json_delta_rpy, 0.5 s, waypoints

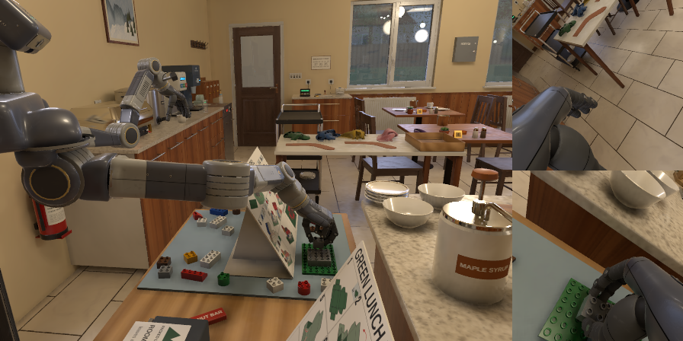R 697 -280 57, 8 9 -99, 73 -69 0, 25, tips 16 27 124, 23 68 125, 6 68 125, -10 43 56, -22 42 51. L 620 470 357, 0 0 -100, -94 -34 0, 96, tips 15 12 123, 21 -106 124, 4 -106 125, -13 -107 122, -28 -104 102. Base. Camera 15 -914 548, 56 77 -29, 80 -60 -3

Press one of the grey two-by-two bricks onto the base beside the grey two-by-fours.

{"right": {"position": {"x": -0.7, "y": -1.1, "z": -17.4}, "grip": 0.11, "thumb": {"thumb_x": 3.6, "thumb_y": 29.9, "thumb_z": -12.0}, "index": {"index_x": -1.9, "index_y": -16.7, "index_z": -5.1}, "middle": {"middle_x": -0.6, "middle_y": -14.9, "middle_z": -5.4}, "ring": {"ring_x": -0.3, "ring_y": -0.3, "ring_z": -0.1}, "little": {"little_x": 0.7, "little_y": -0.8, "little_z": 0.4}}}
